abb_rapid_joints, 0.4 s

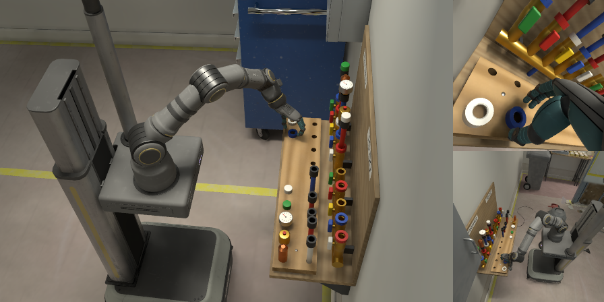R joints -24 47 29 90 -73 62 118, 477 284 51, 3 -2 -100, 88 -47 3, 46, tips 13 10 105, 20 68 106, 5 68 105. Torso joints 452. Base. Camera 516 -925 1348, -15 64 -76, 99 15 -7
MoveAbsJ [-24.2,46.7,29.4,90.4,-73.3,61.6,118.3], vmax, fine, tool0;
g_MoveTo 45.9;
Set_thumb [12.8,9.8,104.7];
Set_index [19.7,68.3,105.6];
Set_middle [5.2,68.3,105.1];
Set_torso [452.1];
Set_base [0.0,0.0,0.0];

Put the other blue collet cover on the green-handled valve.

MoveAbsJ [-24.4,47.4,29.0,90.4,-73.8,61.0,118.9], vmax, fine, tool0;
g_MoveTo 36.7;
Set_thumb [12.8,15.8,104.7];
Set_index [19.7,63.3,105.6];
Set_middle [5.2,63.3,105.1];
Set_base [0.1,-0.2,0.0];
